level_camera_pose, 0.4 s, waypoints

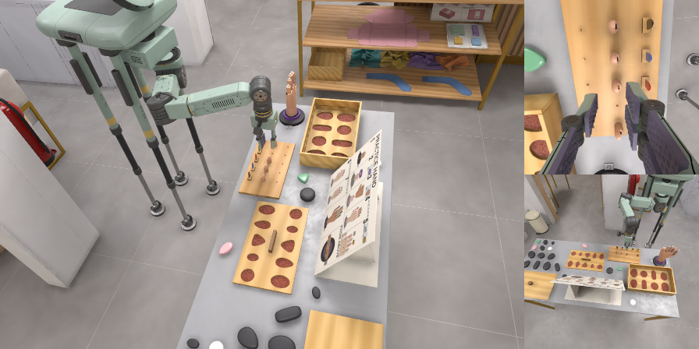R -76 986 1008, 0 100 1, -94 0 33, 30. Base. Camera 1125, -7 75 65, 100 10 0
R481747502500600501406500533030 B500500500

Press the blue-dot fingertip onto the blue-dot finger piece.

R475758484500600500405500532030
